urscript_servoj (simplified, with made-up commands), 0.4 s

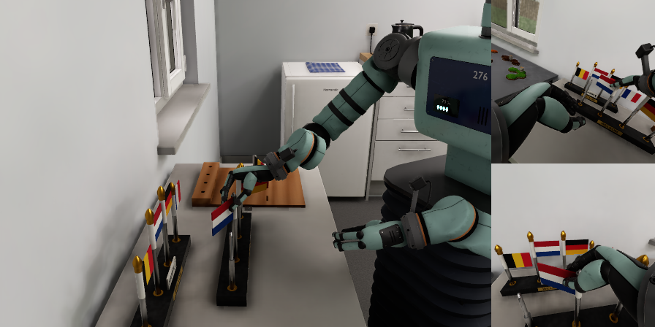R joints 34 29 -39 110 18 -100 150, 558 -139 165, 63 36 -69, 58 -81 11, 0, tips 12 32 104, 20 46 106, 4 45 105. L joints 21 45 -56 129 -3 -52 147, 392 32 145, 26 -87 -42, -96 -28 0, 13, tips 13 -27 104, 18 -52 105, 4 -52 105. Torso joints 273. Base. Camera 841 601 589, -37 -85 -38, -92 40 -1
right: servoj([0.5989, 0.5080, -0.6812, 1.9227, 0.3096, -1.7463, 2.6166])
right: rq_move(254)
right: set_thumb([0.012, 0.032, 0.104])
right: set_index([0.020, 0.046, 0.106])
right: set_middle([0.004, 0.045, 0.105])
left: servoj([0.3719, 0.7806, -0.9737, 2.2552, -0.0555, -0.9141, 2.5669])
left: rq_move(214)
left: set_thumb([0.013, -0.027, 0.104])
left: set_index([0.018, -0.052, 0.105])
left: set_middle([0.004, -0.052, 0.105])
set_torso([0.273])
set_base([0.000, 0.000, 0.0000])

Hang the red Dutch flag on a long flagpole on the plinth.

right: rq_move(215)
right: set_thumb([0.012, 0.025, 0.104])
right: set_index([0.020, 0.054, 0.106])
right: set_middle([0.004, 0.053, 0.105])
left: rq_move(211)
left: set_thumb([0.013, -0.027, 0.105])
set_base([0.000, 0.000, 0.0003])
